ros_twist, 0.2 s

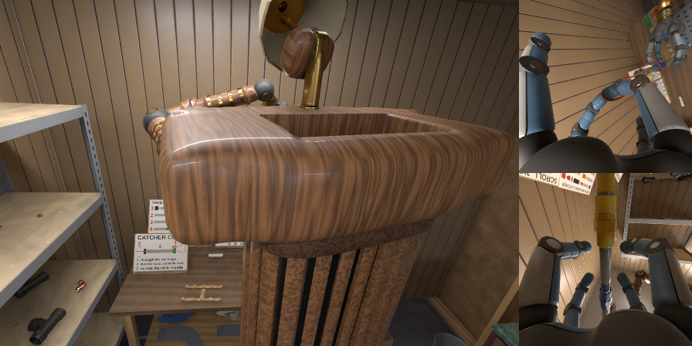R 585 -240 463, 48 88 -1, -62 34 71, 78, tips 0 -48 179, 49 0 179, 0 49 179, -49 0 179. L 588 -225 868, 42 -61 -67, -88 -11 -45, 0, tips 0 7 163, 121 0 175, 0 -8 163, -121 0 174. Base. Camera -453 298 1127, 86 -33 -39, -33 -94 5

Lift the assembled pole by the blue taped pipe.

right_twist: {linear: {x: -0.003, y: -0.002, z: 0.022}, angular: {x: 0.01, y: -0.01, z: -0.11}}
right_gripper: {position: 0.078}
right_thumb: {thumb_x: 0.000, thumb_y: 0.000, thumb_z: 0.000}
right_index: {index_x: 0.000, index_y: 0.000, index_z: 0.000}
right_middle: {middle_x: 0.000, middle_y: 0.000, middle_z: 0.000}
right_ring: {ring_x: 0.000, ring_y: 0.000, ring_z: 0.000}
left_twist: {linear: {x: 0.000, y: 0.000, z: 0.000}, angular: {x: 0.00, y: 0.00, z: 0.00}}
left_gripper: {position: 0.000}
left_thumb: {thumb_x: 0.000, thumb_y: 0.000, thumb_z: 0.000}
left_index: {index_x: 0.000, index_y: 0.000, index_z: 0.000}
left_middle: {middle_x: 0.000, middle_y: 0.000, middle_z: 0.000}
left_ring: {ring_x: 0.000, ring_y: 0.000, ring_z: 0.000}
cmd_vel: {linear: {x: 0.000, y: 0.000}, angular: {z: 0.00}}
